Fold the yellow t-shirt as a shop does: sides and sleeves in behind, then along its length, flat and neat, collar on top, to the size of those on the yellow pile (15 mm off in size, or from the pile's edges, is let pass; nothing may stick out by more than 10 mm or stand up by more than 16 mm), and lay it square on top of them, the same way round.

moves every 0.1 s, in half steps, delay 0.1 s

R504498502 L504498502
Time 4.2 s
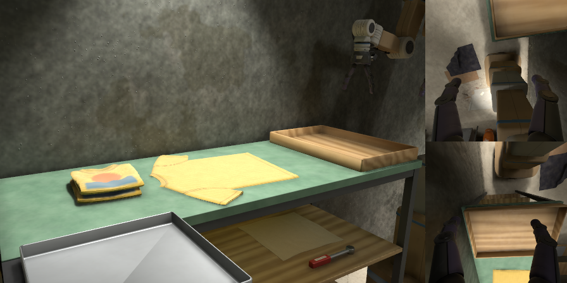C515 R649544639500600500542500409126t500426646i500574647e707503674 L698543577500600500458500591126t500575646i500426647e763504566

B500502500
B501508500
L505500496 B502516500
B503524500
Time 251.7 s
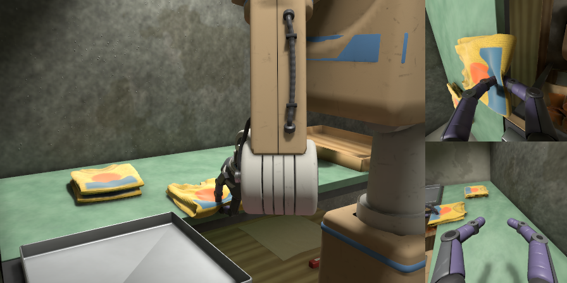C515 R548544548408537491490500600041t500471646i500528647e635515507 L504593457473575561534567434004t500517647i500497648e519543357

Lt500493499
Lt500492496i500513494
Lt500485493i500524487
Lt500479489i500533479
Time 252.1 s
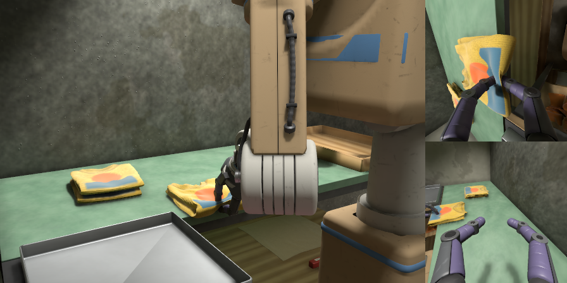C515 R548544548408537491490500600041t500471646i500528647e635515507 L504593457473575561534567434001t500515647i500497648e519543357

Li500531480
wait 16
Lt500483492i500525484
L500494497t500499497i500502495
Lt500518500i500474500
L502494496t500525500i500464500
Lt500524500i500465500
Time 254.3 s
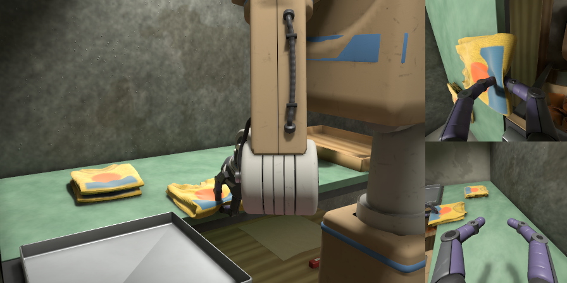C515 R548544548408537491490500600041t500471646i500528647e635515507 L504593457473575561534567434020t500523646i500487647e519543357

L502496496503500500500t500511500i500481499
Li500493499
L499498496504502502500
L499500496
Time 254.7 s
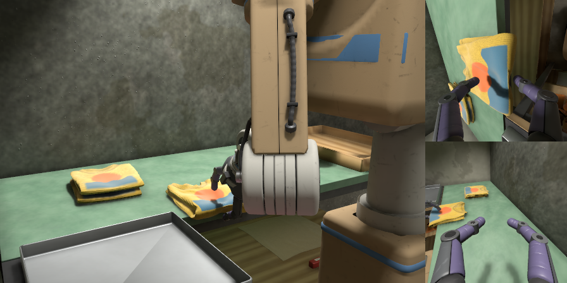C515 R548544548408537491490500600041t500471646i500528647e635515507 L505592457473574562534568435063t500540646i500461646e519543356

L501502494504500502500
L502502493506500501500
L502502493507502500500
L502502493508502501500
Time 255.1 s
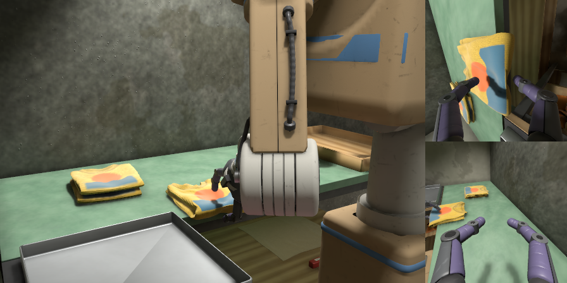C515 R548544548408537491490500600041t500471646i500528647e635515507 L505593456472571564533570437063t500540646i500461646e518542354

L502502493507502502500
L502502493507502502500
L501504492507500502500
L501504492507500502500
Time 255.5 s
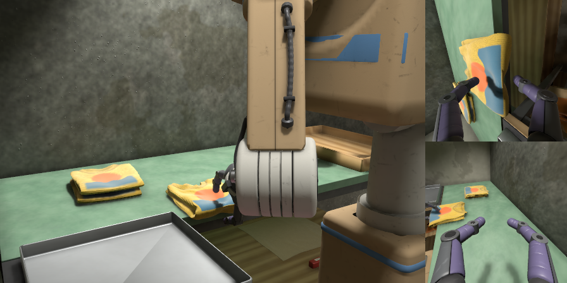C515 R548544548408537491490500600041t500471646i500528647e635515507 L505594455472567568531574440063t500540646i500461646e517541351

L501502494507502502500
L501502494507502502500
L501500494506502501500
L502500496
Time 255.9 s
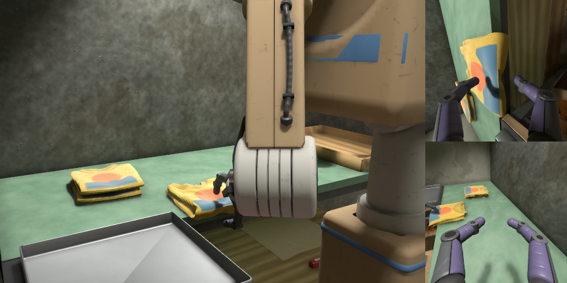C515 R548544548408537491490500600041t500471646i500528647e635515507 L506595454471564572529577443063t500540646i500461646e517540349

L500500497503500500500
hold
hold
L497500502501500502500
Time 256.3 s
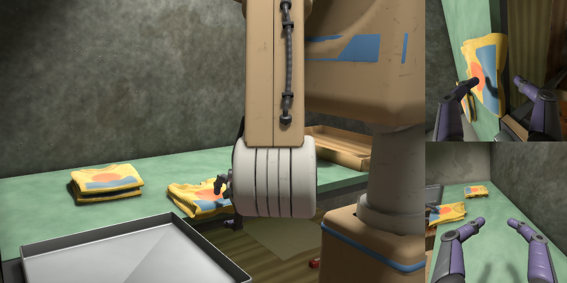C515 R548544548408537491490500600041t500471646i500528647e635515507 L506595454471563573529578444063t500540646i500461646e516540349

L494502509
L492500516
L490498520
L490494520
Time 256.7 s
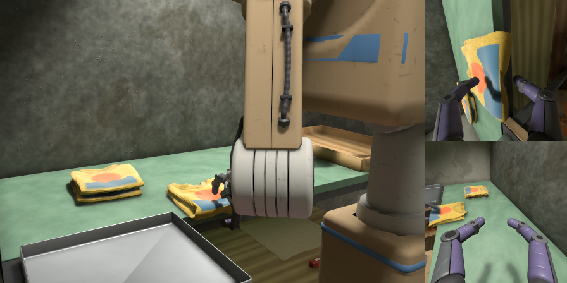C515 R548544548408537491490500600041t500471646i500528647e635515507 L504596457471562573528578445063t500540646i500461646e516541351

L492490516
L494486509
L496484505
L498480501
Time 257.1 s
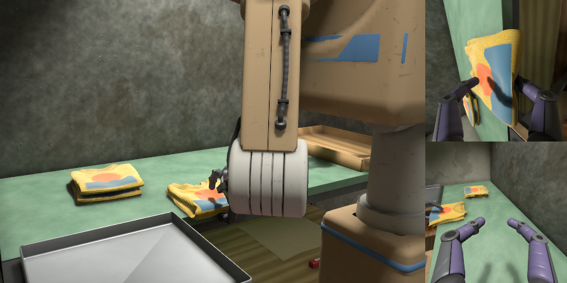C515 R548544548408537491490500600041t500471646i500528647e635515507 L503594460471562573528578445063t500540646i500461646e515542353

L500478500e494498502
L500480497e493498500
L499484498
hold
